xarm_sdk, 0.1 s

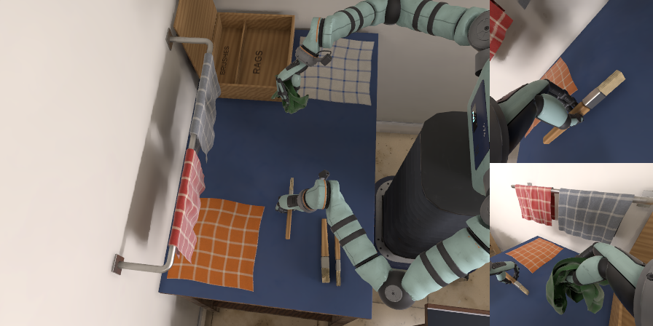R 573 -84 249, -11 63 -76, 98 17 0, 0, tips 13 31 106, 19 42 106, 3 39 105. L 555 165 44, 0 0 -100, -100 -6 0, 9, tips 12 -26 105, 18 -47 105, 3 -48 105. Base. Camera 519 560 1364, 13 -37 -92, -99 -12 -9
right.set_servo_cartesian([573.5, -84.4, 248.7, -179.8, -40.1, 99.8])
right.set_gripper_position(0)
right.move_thumb(13.2, 31.2, 106.0)
right.move_index(19.1, 42.3, 105.6)
right.move_middle(3.3, 38.8, 104.8)
left.set_servo_cartesian([554.6, 165.5, 44.3, -179.8, -0.1, -86.4])
left.set_gripper_position(92)
left.move_thumb(12.5, -26.3, 104.6)
left.move_index(18.3, -46.9, 105.5)
left.move_middle(3.4, -48.3, 105.1)
base.move(0.0, 0.0, 0.0)

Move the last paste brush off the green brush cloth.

right.set_servo_cartesian([573.5, -84.3, 248.8, -179.8, -40.1, 99.8])
right.move_thumb(17.6, 70.5, 83.0)
right.move_index(14.0, 17.2, 90.5)
right.move_middle(4.7, 27.2, 98.0)
left.set_servo_cartesian([543.5, 196.6, 44.7, -180.0, -0.2, -87.3])
left.set_gripper_position(0)
left.move_thumb(13.8, -37.5, 101.5)
left.move_index(17.3, -37.9, 102.5)
left.move_middle(3.6, -44.5, 103.3)
base.move(0.0, 0.1, 0.0)
